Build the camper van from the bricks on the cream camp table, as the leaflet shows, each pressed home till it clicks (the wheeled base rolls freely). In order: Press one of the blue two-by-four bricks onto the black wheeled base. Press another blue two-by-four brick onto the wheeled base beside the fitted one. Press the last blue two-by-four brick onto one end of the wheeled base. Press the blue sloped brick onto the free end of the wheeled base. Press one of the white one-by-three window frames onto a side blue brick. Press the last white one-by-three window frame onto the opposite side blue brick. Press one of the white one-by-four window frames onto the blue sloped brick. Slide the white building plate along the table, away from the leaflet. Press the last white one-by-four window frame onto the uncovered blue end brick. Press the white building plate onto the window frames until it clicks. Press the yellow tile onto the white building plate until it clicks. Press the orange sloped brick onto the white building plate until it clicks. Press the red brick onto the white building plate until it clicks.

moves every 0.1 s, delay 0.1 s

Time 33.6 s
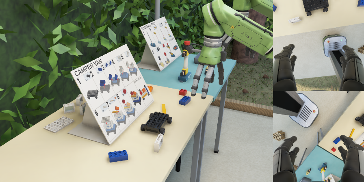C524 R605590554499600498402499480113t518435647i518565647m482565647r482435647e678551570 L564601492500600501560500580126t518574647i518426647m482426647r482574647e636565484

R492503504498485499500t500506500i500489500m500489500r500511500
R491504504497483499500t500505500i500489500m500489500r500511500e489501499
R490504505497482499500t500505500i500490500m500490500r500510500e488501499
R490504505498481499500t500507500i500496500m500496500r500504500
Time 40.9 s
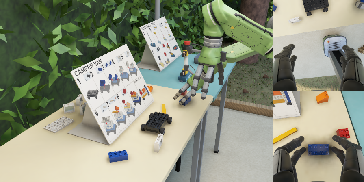C524 R557648575452582531553500585076t518454647i518546647m482546647r482454647e656563567 L564601492500600501560500580126t518574647i518426647m482426647r482574647e636565484

Rt500505500i500495500m500495500r500505500
Rt500505500i500495500m500495500r500505500
Ri500495500m500495500r500505500
Rt500503499i500495499m500495499r500505499
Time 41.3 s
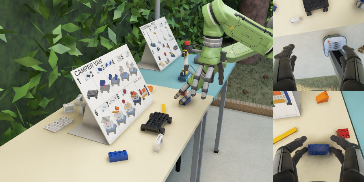C524 R557648575452582531553500585063t518461647i518540647m482540647r482460647e656563567 L564601492500600501560500580126t518574647i518426647m482426647r482574647e636565484

Rt500506499i500491499m500490499r500510499
Rt500499500i500499500m500498500r500502500
Rt500498501
hold
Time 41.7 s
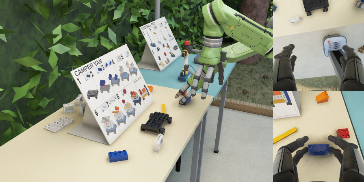C524 R557648575452582531553500585052t518466646i518533646m482538647r482462647e656563567 L564601492500600501560500580126t518574647i518426647m482426647r482574647e636565484

Ri500502500
Rm500497500r500503500
hold
Rm500496499r500504499
R502499500
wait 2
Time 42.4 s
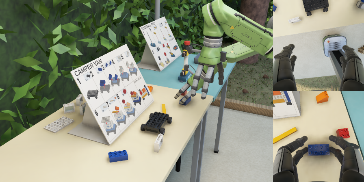C524 R558648575452582531553500585058t518463647i518537647m482538646r482462646e656563567 L564601492500600501560500580126t518574647i518426647m482426647r482574647e636565484

R501498500m500496500r500504500
R501494500r500505500
R501489500m500495500
R501482500500499500500e507499501 Le500499500
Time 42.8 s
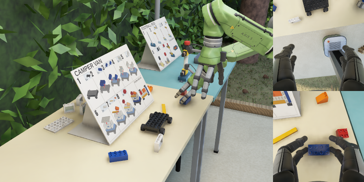C524 R558646575452582531553500585058t518463647i518537647m482538647r482462647e657563567 L564601492500600501560500580126t518574647i518426647m482426647r482574647e636565484

R502475500500498500500
R504465497500496500500m500494499
R507459494500494500500r500506499
R511464488500494500500
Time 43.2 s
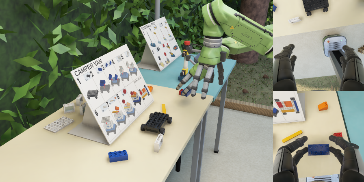C524 R559634574450582528549500587058t518463647i518537647m482538647r482462647e662561568 L564601492500600501560500580126t518574647i518426647m482426647r482574647e636565484

R515474483500494500500
R518484480500494500500
R518491480500495500500m500494500
R514495485500497500500m500493500
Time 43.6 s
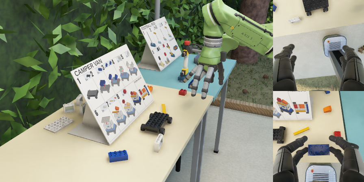C524 R565624566448582523541500591058t518463647i518537647m482538646r482462646e670557569 L564601492500600501560500580126t518574647i518426647m482426647r482574647e636565484

R509497490500498500500r500507500
R505499496m500493499
Rm500493499
R501499500r500507499
